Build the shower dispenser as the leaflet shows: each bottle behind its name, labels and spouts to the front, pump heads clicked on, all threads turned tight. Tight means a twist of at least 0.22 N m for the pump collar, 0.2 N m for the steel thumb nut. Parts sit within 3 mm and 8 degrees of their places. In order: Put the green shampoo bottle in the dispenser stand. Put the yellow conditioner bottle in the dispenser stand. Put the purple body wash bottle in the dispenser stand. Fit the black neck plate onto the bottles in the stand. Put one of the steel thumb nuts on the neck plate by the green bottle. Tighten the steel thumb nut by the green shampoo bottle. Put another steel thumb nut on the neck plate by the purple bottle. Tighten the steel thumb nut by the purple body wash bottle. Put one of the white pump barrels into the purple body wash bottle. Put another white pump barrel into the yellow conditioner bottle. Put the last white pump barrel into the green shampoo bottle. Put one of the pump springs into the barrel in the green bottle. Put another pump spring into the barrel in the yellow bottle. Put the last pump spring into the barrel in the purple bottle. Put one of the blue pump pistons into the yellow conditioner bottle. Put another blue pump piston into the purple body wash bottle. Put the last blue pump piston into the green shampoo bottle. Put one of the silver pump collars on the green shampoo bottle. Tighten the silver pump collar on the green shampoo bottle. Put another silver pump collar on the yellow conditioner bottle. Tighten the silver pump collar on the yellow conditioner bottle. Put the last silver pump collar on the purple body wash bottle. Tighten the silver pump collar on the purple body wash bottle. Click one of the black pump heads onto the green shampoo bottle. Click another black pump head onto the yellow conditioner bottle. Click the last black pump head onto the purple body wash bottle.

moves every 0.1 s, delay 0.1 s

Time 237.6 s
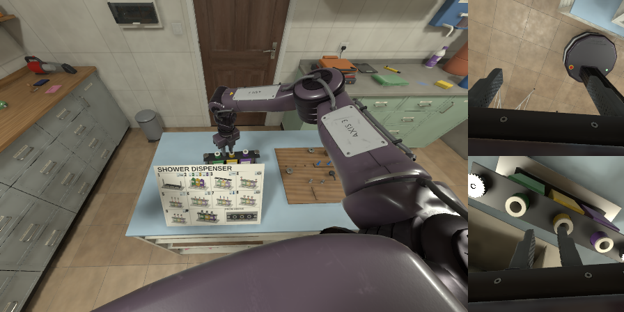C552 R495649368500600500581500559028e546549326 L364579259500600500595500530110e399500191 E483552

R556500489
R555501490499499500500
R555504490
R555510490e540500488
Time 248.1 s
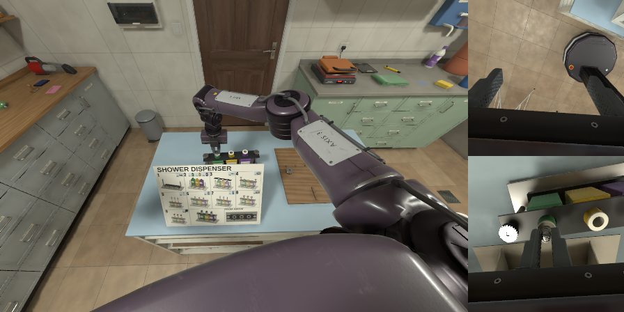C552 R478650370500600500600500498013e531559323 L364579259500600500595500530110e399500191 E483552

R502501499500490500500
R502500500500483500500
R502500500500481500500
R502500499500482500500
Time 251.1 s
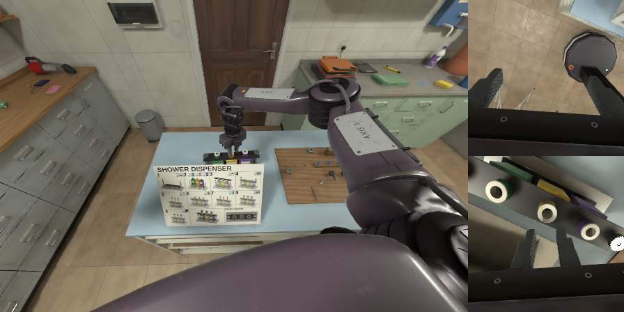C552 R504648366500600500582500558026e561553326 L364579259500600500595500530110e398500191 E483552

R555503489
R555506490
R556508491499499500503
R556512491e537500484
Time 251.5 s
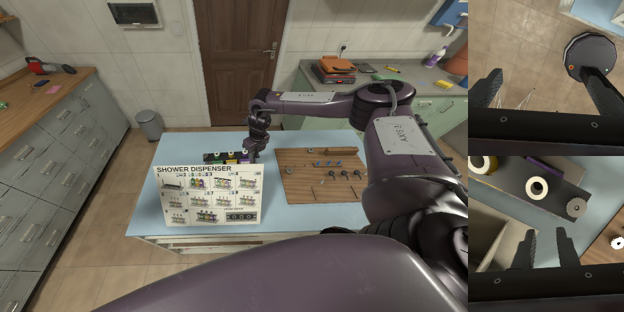C552 R529651363499600500581500558026e583553320 L364579259500600500595500530110e398500191 E483552

R555516491
R554516491
R554517490
R553517490500499500500
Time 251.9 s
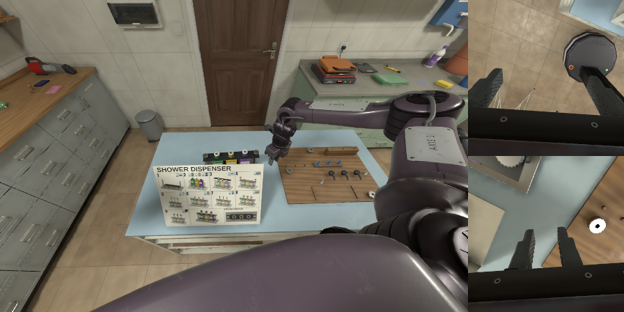C552 R549657360499600500581501559029e594553313 L364579259500600500595500530110e398500191 E483552

R554517490
R554516491e520501482
R554517491
R553516492
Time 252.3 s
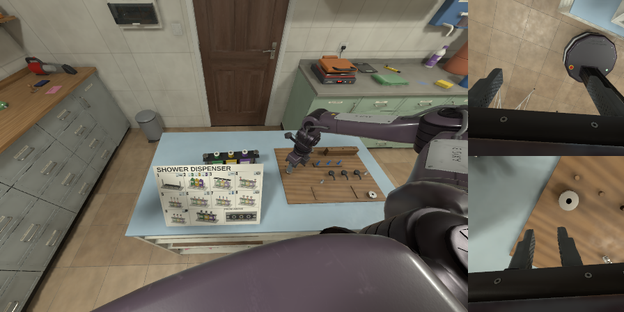C552 R573665356499600499580501559029e606555304 L364579259500600500595500530110e398500191 E483552

R553517491500499499500
R553517490
R552516491
R549515492
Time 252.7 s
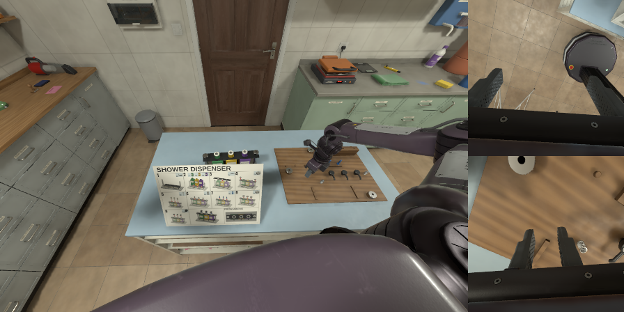C552 R597673352500600499580501560029e612557296 L364579259500600500595500530110e398500192 E483552

R543513492
R532509494
R521505496
R510502497500499500500
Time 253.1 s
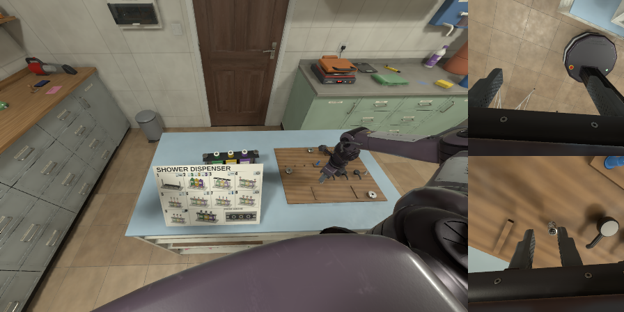C552 R614678350500600499580501560029e614559293 L364579259500600500595500530110e397500192 E483552

R502500498
hold
hold
R499506500
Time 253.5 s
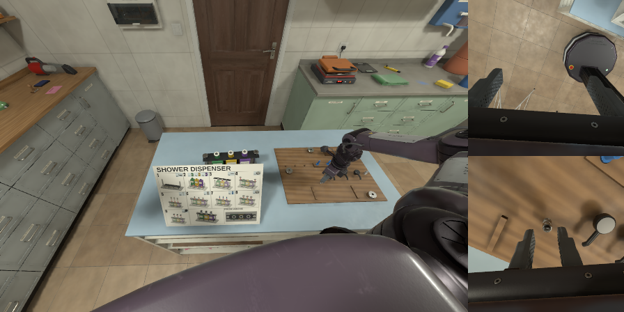C552 R615679349500600499579501561029e614559293 L364579259500600500595500530110e398500192 E483552

R500512501
R500513501
R499510500501501500471
R499505499
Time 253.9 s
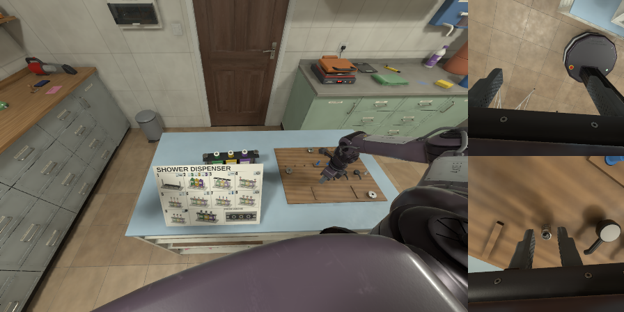C552 R615684350500600499579501561029e612561296 L364579259500600500595500530110e398500192 E483552

R500501498500501500500
R500499498
hold
hold
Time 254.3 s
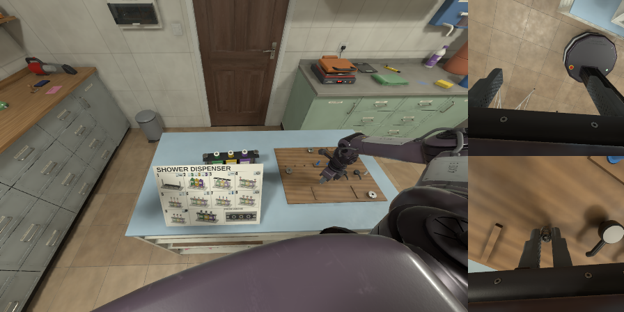C552 R615685350500600499580501560013e611562296 L364579259500600500595500530110e398500192 E483552

hold
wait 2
R500497499
R500494499
R500490499
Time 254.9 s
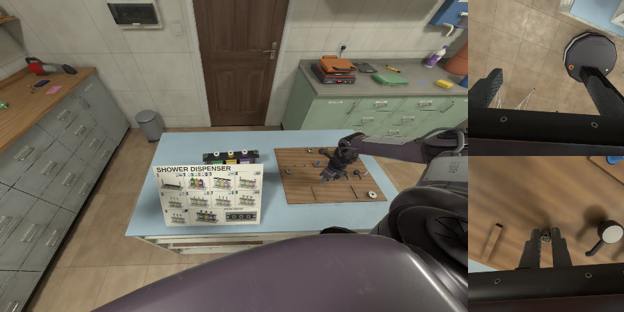C552 R615684350500600499580501560012e611562296 L364579259500600500595500530110e398500192 E483552

R498487499
R492482500
R483477502
R466477506
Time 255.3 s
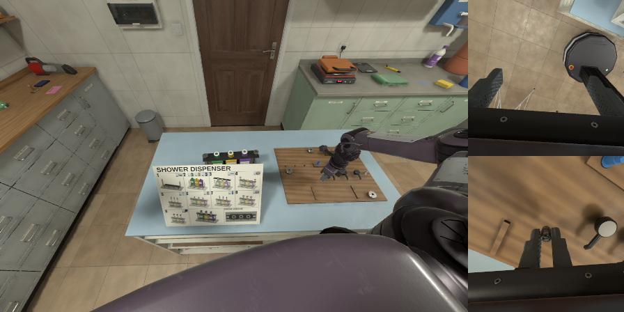C552 R613678350500600499580501560012e613560294 L364579259500600500595500530110e398500192 E483552

R451479509
R444479510
R443479510500501500500
R443480510e485494519
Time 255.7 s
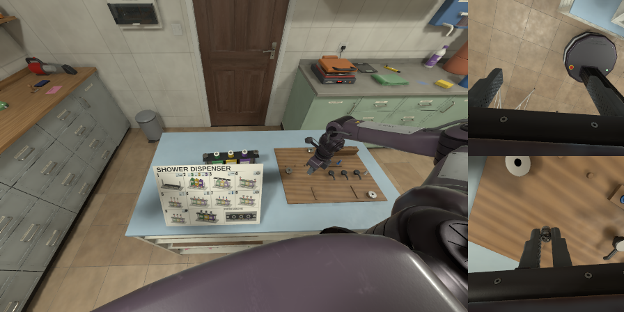C552 R592668355500600500580500560012e613558295 L364579259500600500595500530110e398500192 E483552

R444480509
R444479509
R444479509
R444479510
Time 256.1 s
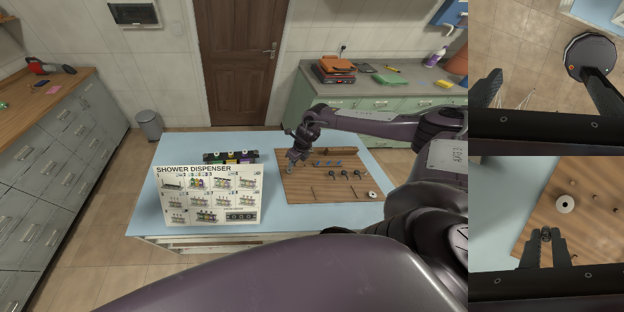C552 R567659359500600500581500559012e606556304 L364579259500600500595500530110e398500192 E483552

R444480510500501500500
R444480510e464493526
R444480510
R444481510
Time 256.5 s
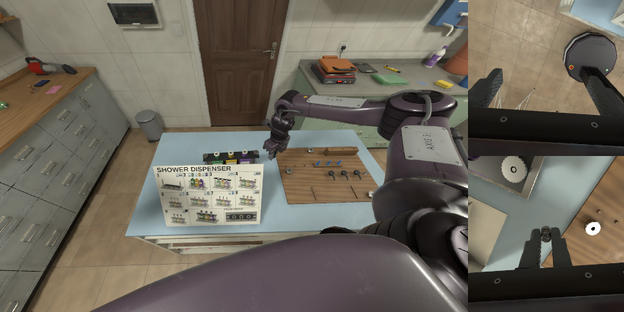C552 R542651364500600500581500558012e592554315 L364579259500600500595500530110e398501191 E483552

R444485509e452491520
R443490510e448490519
R442494511501501500500e444498515
R445499510e445504511
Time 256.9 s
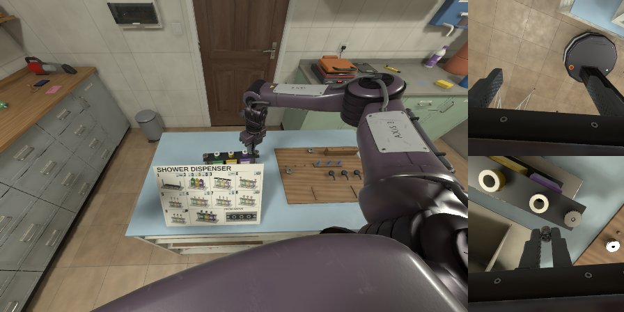C552 R513645370500600500582500558012e566550325 L364579259500600500595500530110e398500191 E483552

R451501508e447505506
R464503506
R479505504
R492503501
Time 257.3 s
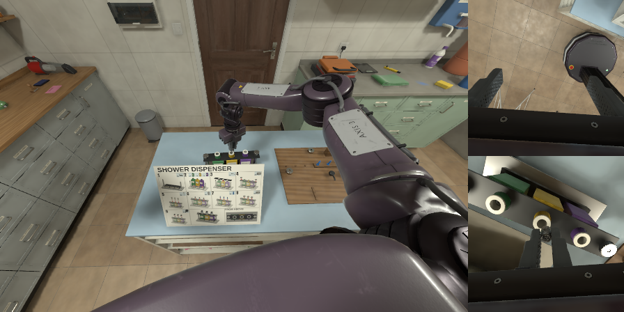C552 R497646373500600500582500558012e551552326 L364579259500600500595500530110e399500191 E483552

hold
R502499499
hold
R501500499
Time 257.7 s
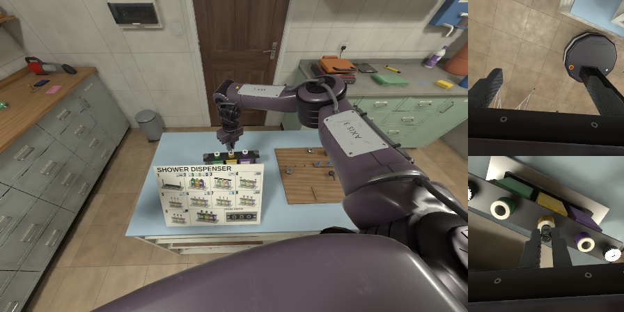C552 R495647373500600500582500558012e548553326 L364579259500600500595500530110e398500191 E483552

R502501498
R504502496
R504503497
R503504498
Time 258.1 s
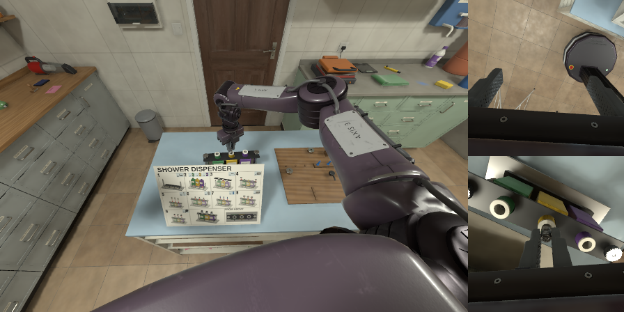C552 R496648372500600500582500558012e549553326 L364579259500600500595500530110e399500191 E483552

R503504499
R502502499
R501501499
R501501499
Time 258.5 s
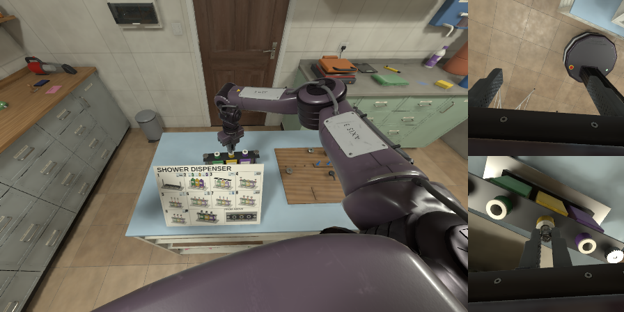C552 R496649372500600500582500558012e549554326 L364579259500600500595500530110e399500191 E483552

R502502499
R502502498
hold
R502501499
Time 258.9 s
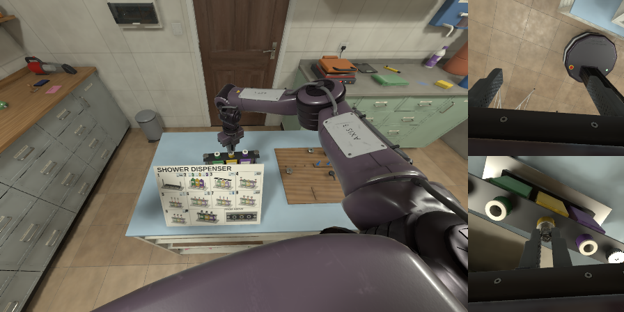C552 R496650372500600500582500558012e549555326 L364579259500600500595500530110e399500191 E483552

R501503499
R501504499
R501504499
R501504499
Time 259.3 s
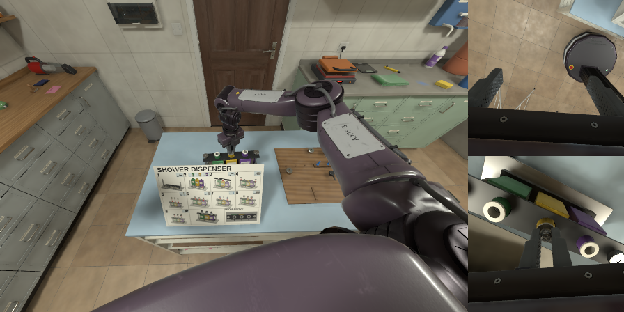C552 R496652372500600500582500558012e548556326 L364579259500600500595500530110e399500191 E483552

hold
R502500499
hold
hold
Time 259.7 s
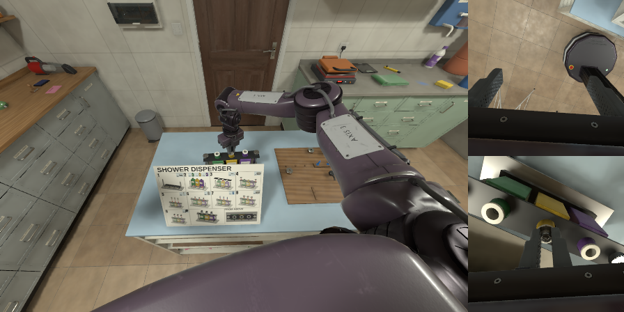C552 R496653372500600500582500558012e548556326 L364579259500600500595500530110e399500191 E483552

hold
hold
hold
R503499499
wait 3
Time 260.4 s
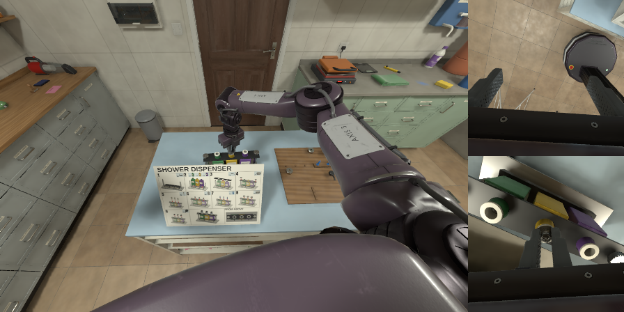C552 R496653372500600500582500558012e549556326 L364579259500600500595500530110e399500191 E483552

R501499498500501500510
R501499498500501500509
hold
R502500499
hold
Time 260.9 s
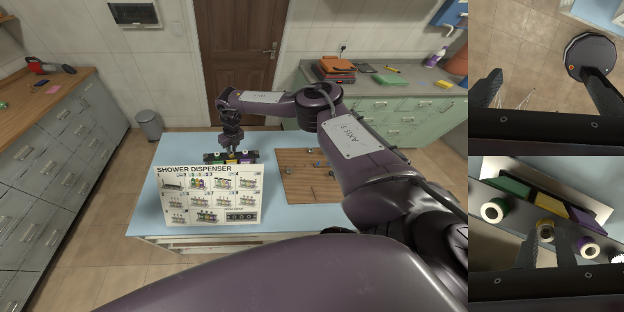C552 R496653372500600500582500557022e549556326 L364579259500600500595500530110e399500191 E483552

hold
hold
R501497499
R501494499
R502491499
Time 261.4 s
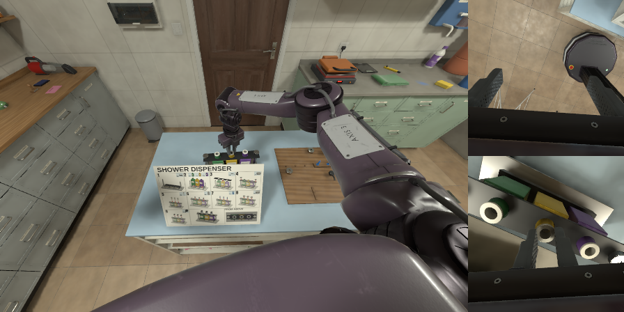C552 R496652372500600500582500557021e548556326 L364579259500600500595500530110e399500191 E483552

R502490499
R502492499
R502495498
hold
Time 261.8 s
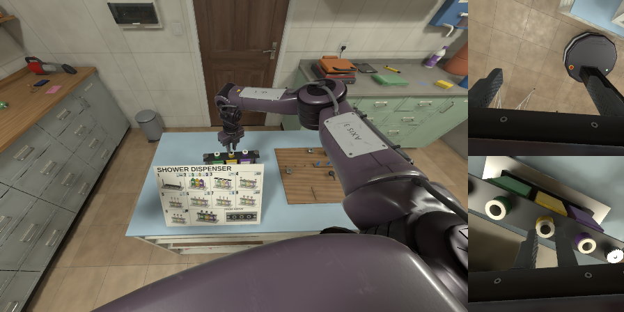C552 R496649372500600500582500557021e550554326 L364579259500600500595500530110e399500191 E483552

hold
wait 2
B500499500
B499498501
B499497502
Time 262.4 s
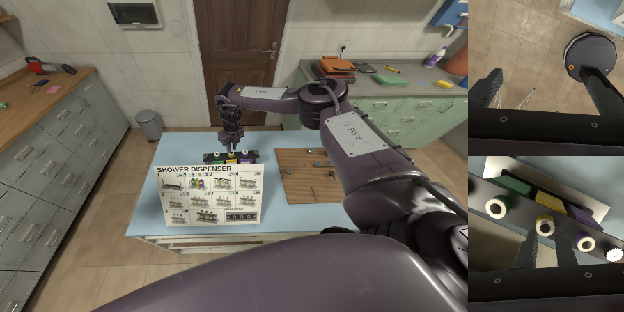C552 R497648372500600500582500557021e550554326 L364579259500600500595500530110e399500191 E483552

B498496502
B498495503
B498494503
B498493503
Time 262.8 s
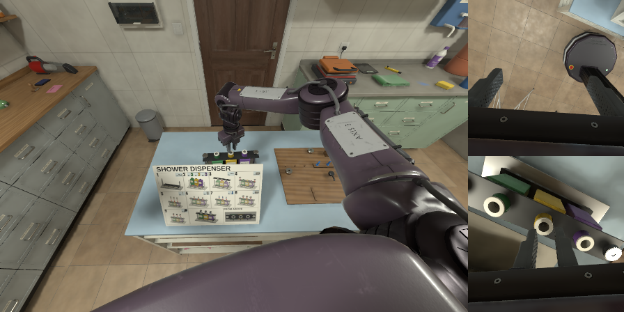C552 R497648372500600500582500557021e550554327 L364579259500600500595500530110e399500191 E483552

B497492504
B497492505
B497492505
B497491504
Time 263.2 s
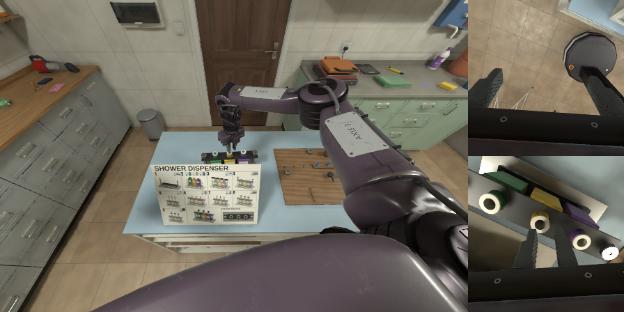C552 R496649372500600500582500557021e550554326 L364579259500600500595500530110e399500191 E483552

B497490505
B496490505
B496491505
B497491505
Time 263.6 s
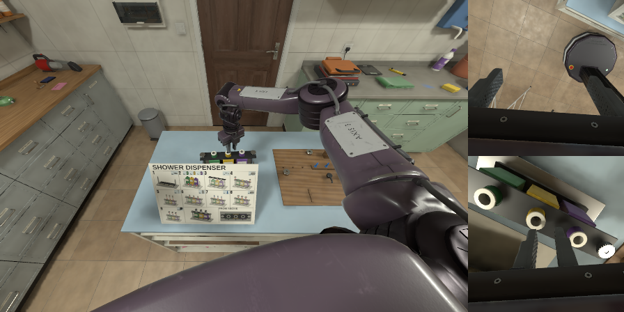C552 R496649372500600500582500557021e550554326 L364579259500600500595500530110e399500191 E483552

B497490505
B496490505
B496491505
B497491505
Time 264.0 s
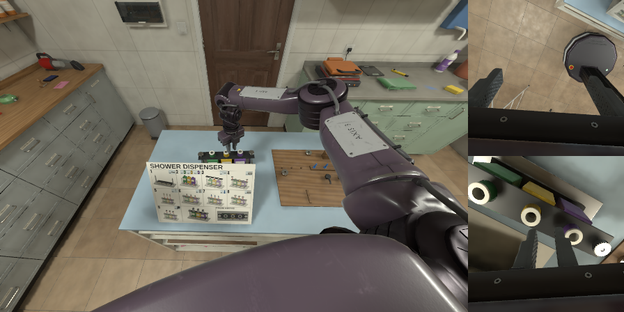C552 R496649372500600500582500557021e550554326 L364579259500600500595500530110e399500191 E483552

B497492504
B497493504
B498493504
B498493503
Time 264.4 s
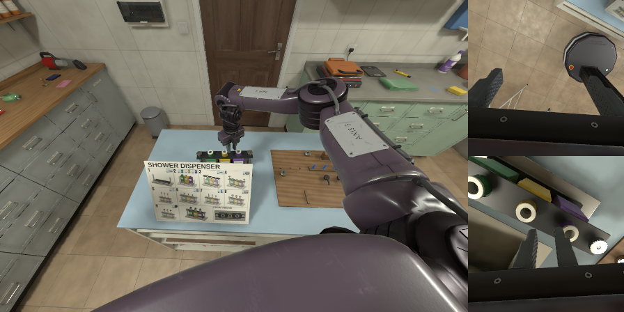C552 R496648372500600500582500557021e549554326 L364579259500600500595500530110e398500191 E483552

B498495502
B499496502
B499497502
B499497502
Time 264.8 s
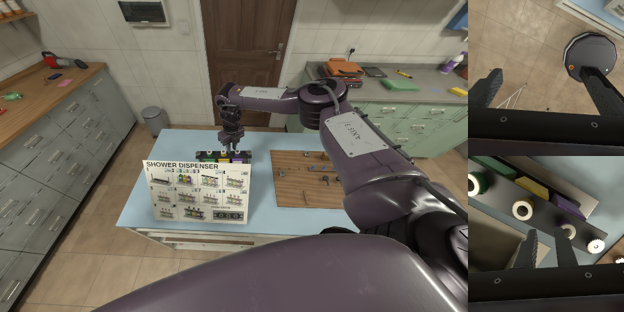C552 R496648372500600500582500557021e549554326 L364579259500600500595500530110e399500191 E483552

hold
hold
hold
hold
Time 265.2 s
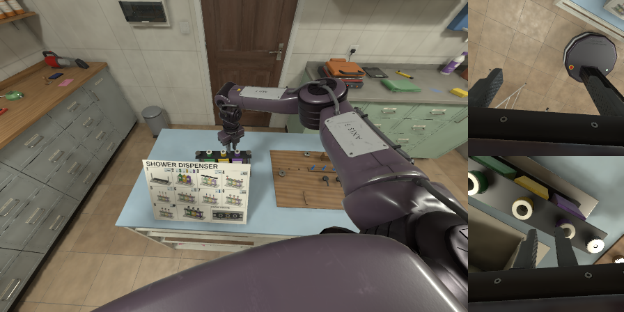C552 R496648372500600500582500557021e549554326 L364579259500600500595500530110e398500191 E483552

B499499500
hold
B499498501
B500498502
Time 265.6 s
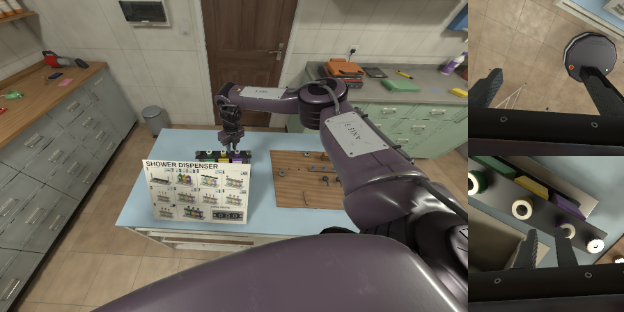C552 R497649372500600500582500557021e550554326 L364579259500600500595500530110e399500191 E483552

B499497502
B499497501
R501500499 B499497501
B499497502
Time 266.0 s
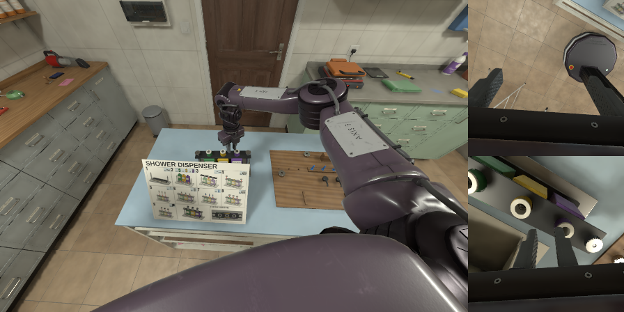C552 R496649372500600500582500557021e550554326 L364579259500600500595500530110e399500191 E483552

B499497502
B499496502
B498496502
B498496502
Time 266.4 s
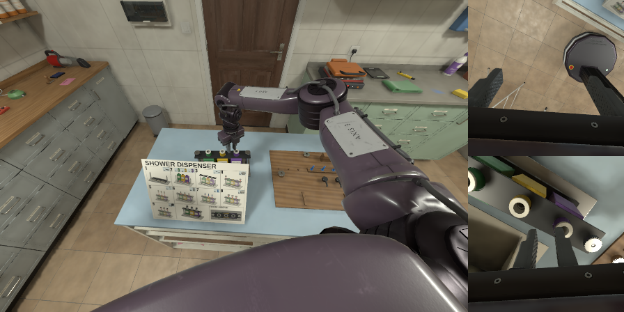C552 R496649372500600500582500557021e550554326 L364579259500600500595500530110e399500191 E483552

B499496502
B499495502
B498495503
B498495503
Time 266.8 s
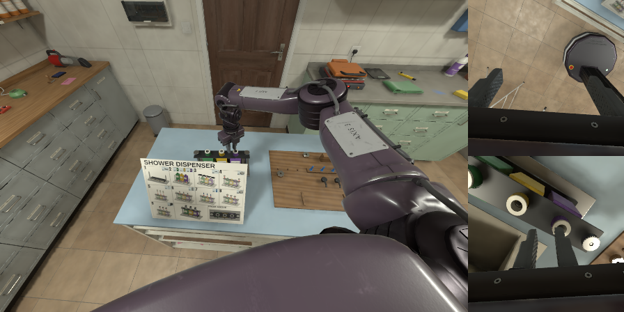C552 R496649372500600500582500557021e549554327 L364579259500600500595500530110e399500191 E483552

B498495502
B498495502
B498495503
B498495503
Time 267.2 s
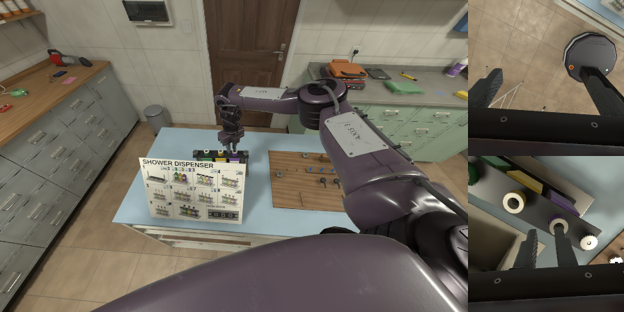C552 R496649372500600500582500557021e550554327 L364579259500600500595500530110e399500191 E483552

B498495503
B499495503
B499495502
B498496502
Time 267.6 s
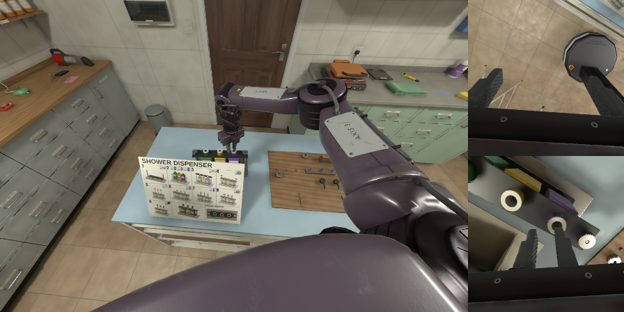C552 R496649372500600500582500557021e549554327 L364579259500600500595500530110e399500191 E483552

B498496502
B498495503
B498495503
B498496502
